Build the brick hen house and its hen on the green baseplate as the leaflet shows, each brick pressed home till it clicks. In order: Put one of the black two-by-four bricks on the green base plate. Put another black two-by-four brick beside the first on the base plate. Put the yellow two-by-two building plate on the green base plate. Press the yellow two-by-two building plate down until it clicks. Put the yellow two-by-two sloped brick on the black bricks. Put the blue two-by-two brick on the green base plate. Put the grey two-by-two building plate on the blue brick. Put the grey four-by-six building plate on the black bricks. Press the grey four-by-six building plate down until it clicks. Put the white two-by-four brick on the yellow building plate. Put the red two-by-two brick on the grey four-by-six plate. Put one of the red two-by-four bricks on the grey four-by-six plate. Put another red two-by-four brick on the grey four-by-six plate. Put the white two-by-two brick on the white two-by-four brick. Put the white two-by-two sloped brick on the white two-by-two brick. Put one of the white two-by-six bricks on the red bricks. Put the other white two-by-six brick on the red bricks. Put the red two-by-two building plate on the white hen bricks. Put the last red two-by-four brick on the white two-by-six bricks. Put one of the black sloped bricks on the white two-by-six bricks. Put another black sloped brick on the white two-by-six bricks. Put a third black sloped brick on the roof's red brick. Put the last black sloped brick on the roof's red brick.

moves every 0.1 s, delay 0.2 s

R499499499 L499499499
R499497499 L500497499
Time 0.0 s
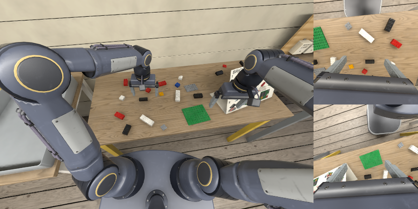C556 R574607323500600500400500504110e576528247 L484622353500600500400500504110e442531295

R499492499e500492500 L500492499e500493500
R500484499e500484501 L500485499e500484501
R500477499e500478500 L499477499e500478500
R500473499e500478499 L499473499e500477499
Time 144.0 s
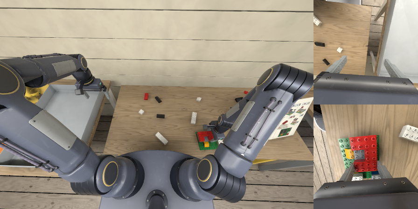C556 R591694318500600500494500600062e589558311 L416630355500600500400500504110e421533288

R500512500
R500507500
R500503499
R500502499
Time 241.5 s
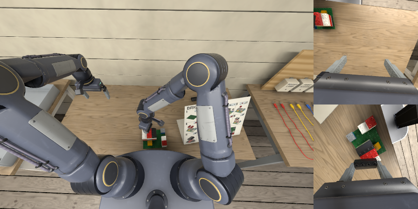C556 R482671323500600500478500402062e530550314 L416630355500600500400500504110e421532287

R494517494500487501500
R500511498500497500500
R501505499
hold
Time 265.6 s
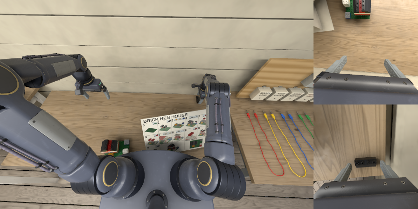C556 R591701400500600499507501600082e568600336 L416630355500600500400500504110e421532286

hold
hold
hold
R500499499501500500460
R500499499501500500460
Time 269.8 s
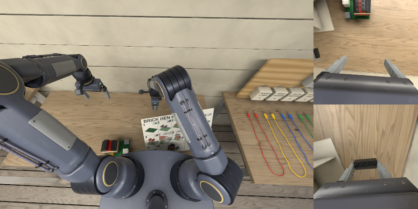C556 R490676368500600500497500600062e507563313 L416630355500600500400500504110e421532287

R447491481500499501500
R460493486
R476496491 L501499499
R489497496
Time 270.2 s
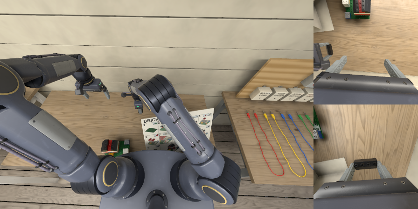C556 R467672361500600500495500600062e496566306 L416630355500600500400500504110e422532287

hold
hold
hold
hold
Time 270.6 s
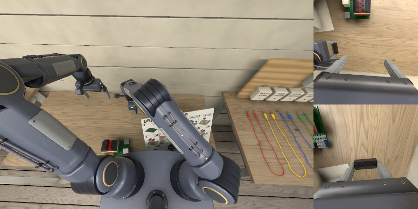C556 R462672359500600500495500600062e495566305 L416630355500600500400500504110e422532287

hold
R502500499
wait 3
B497502500
B490509500
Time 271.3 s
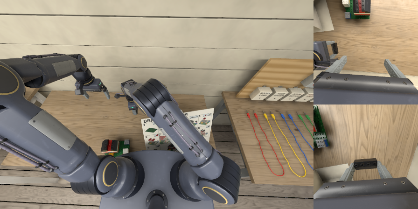C556 R462672359500600500495500600062e495566305 L416630355500600500400500504110e422532287

B479519500
B468528500
B460534500
B455538500
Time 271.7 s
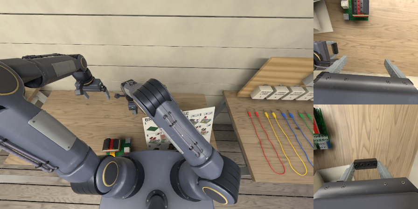C556 R462672359499600500495500600062e492566302 L416630354500600500400500504110e419532283

B454539500
B455539500
B459535499
B467528500
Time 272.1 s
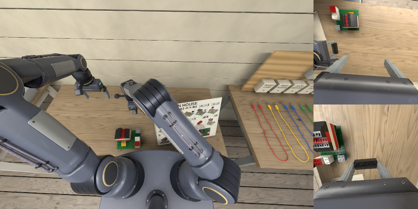C556 R462672359500600500495500600062e493566303 L416630355500600500400500504110e419532285

B477519500
B489510500
hold
hold
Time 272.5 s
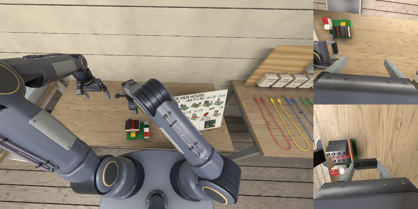C556 R463672360500600500495500600062e496566306 L417630355500600500400500504110e422532288

hold
hold
R500496491 L500499498
R501493482 L501499499
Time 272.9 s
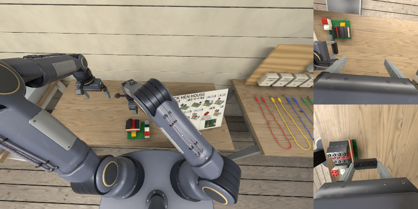C556 R462672359499600500495500600062e495566305 L416630355500600500400500504110e421532287

R500489467
R500487456
R500493455
R500503463
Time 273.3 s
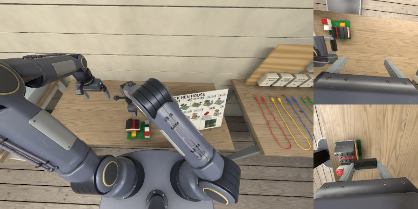C556 R462669350499600501495499600062e495558297 L416630355500600500400500504110e422532287

R500512477
R500515491
R501511498
R501504500500501500500
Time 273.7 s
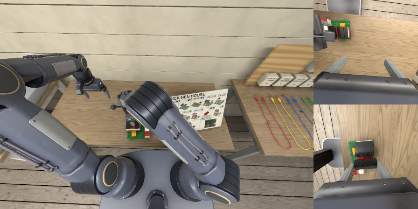C556 R461671337500600500495500600062e493557293 L416630355500600500400500504110e422533287

hold
hold
R502500499
R502503500
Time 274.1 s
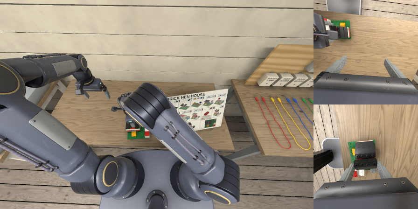C556 R461673337500600500496500600062e492558293 L416630355500600500400500504110e422533287

R502507500
R501511499
R500510499
R499508499
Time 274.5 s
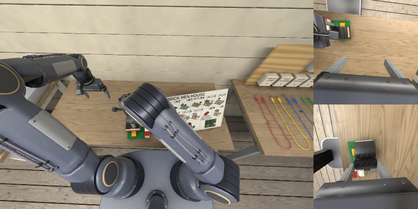C556 R462675338500600500496500600062e492558294 L416630355500600500400500504110e422532287

R500506499
R500504499
R500503499
R500502499
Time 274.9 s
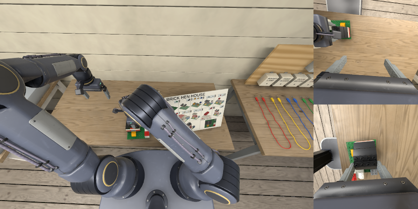C556 R461679338500600500495500600062e491561295 L416630355500600500400500504110e422533287

R501502499
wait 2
R501507499
R501511499
R501513499
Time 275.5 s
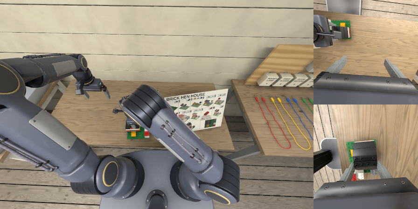C556 R461680338500600500495500600062e490562295 L416630355500600500400500504110e421533287

R501513499
hold
R501512499
R501507499
R501502499
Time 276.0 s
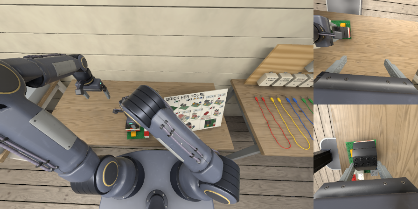C556 R461680338500600500495500600062e490562296 L416631355500600500400500504110e421533288

R501501499
hold
hold
hold
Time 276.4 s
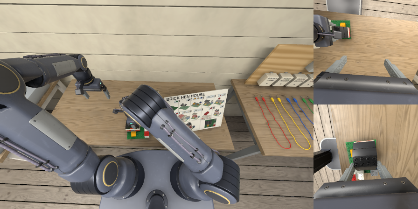C556 R461680338500600500496500600062e490562295 L416630355500600500400500504110e422533287

R501501498500500500511
hold
hold
R501500499
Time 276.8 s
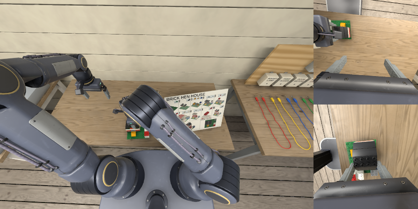C556 R461680338500600500496500600063e490562295 L416630355500600500400500504110e422533287

hold
hold
R501491499
R501481498
R500466490
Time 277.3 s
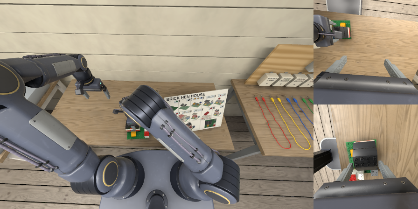C556 R461679337500600500496500600073e491561295 L416630355500600500400500504110e422532287

R500455480
R500453466
R500457454
R500463449
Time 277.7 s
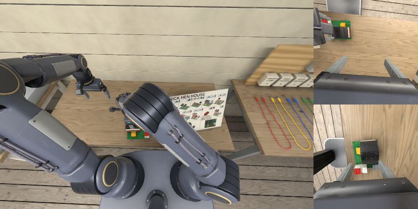C556 R461663330499600500496500600073e495549285 L416630355500600500400500504110e422532287

R500467452
R500476463
R500485476
R501493488
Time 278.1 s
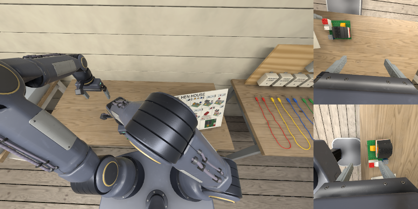C556 R460650311499600501496499600073e501539269 L416630355500600500400500504110e422533288

hold
hold
hold
hold
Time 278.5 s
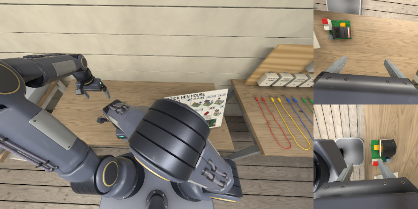C556 R460648308500600500496500600073e503538266 L416630355500600500400500504110e422533287

hold
hold
hold
hold
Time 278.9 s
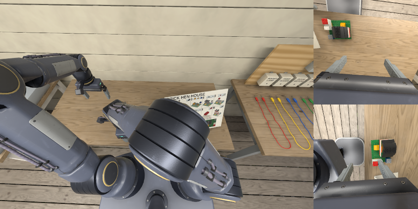C556 R460648308500600500496500600073e503538266 L416630355500600500400500504110e422533287

hold
hold
hold
hold
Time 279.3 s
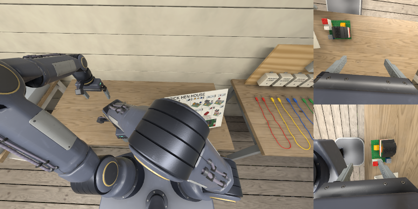C556 R460648308500600500496500600073e503538266 L416630355500600500400500504110e422533287

done
